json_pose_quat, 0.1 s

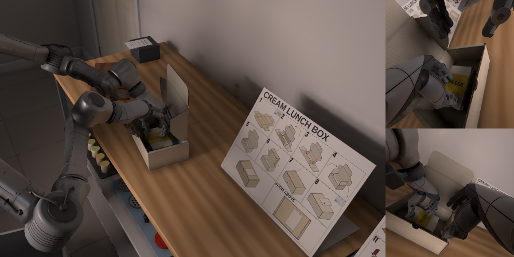R 619 -96 153, 32 21 -92, 93 10 35, 57, tips 13 14 134, 25 87 136, 7 88 135, -11 87 131. L 665 -10 57, 0 0 -100, -77 63 0, 40, tips 14 -23 134, 25 -79 135, 7 -80 135, -12 -80 131. Base. Camera 418 -1110 920, 26 75 -60, 94 -33 0
{"right": {"position": [0.619, -0.096, 0.153], "rotation": [0.054, 0.645, 0.739, 0.188], "gripper": 0.057, "thumb": [0.013, 0.014, 0.134], "index": [0.025, 0.087, 0.136], "middle": [0.007, 0.088, 0.135], "ring": [-0.011, 0.087, 0.131]}, "left": {"position": [0.665, -0.010, 0.057], "rotation": [0.002, -0.428, 0.904, 0.001], "gripper": 0.040, "thumb": [0.014, -0.023, 0.134], "index": [0.025, -0.079, 0.135], "middle": [0.007, -0.080, 0.135], "ring": [-0.012, -0.080, 0.131]}, "base": [0.000, 0.000, 0.000]}

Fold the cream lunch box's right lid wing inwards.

{"right": {"position": [0.619, -0.096, 0.152], "rotation": [0.053, 0.645, 0.739, 0.188], "gripper": 0.056, "thumb": [0.013, 0.015, 0.135], "index": [0.025, 0.086, 0.136], "middle": [0.007, 0.087, 0.135], "ring": [-0.011, 0.086, 0.131]}, "left": {"position": [0.664, -0.009, 0.050], "rotation": [0.001, -0.432, 0.902, 0.001], "gripper": 0.049, "thumb": [0.013, -0.016, 0.135], "index": [0.026, -0.082, 0.136], "middle": [0.007, -0.082, 0.136], "ring": [-0.012, -0.081, 0.131]}}
